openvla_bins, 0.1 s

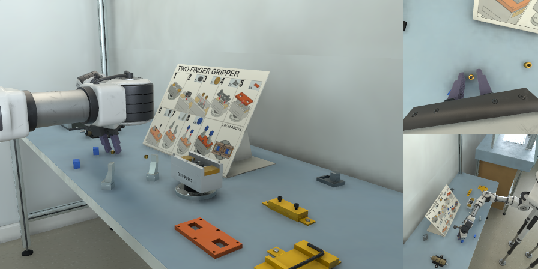R -278 42 1190, 14 81 56, 92 11 -39, 27. Base. Camera 1141, 0 -97 -24

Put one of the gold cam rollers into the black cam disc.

128 128 128 128 128 128 1 128 128 128
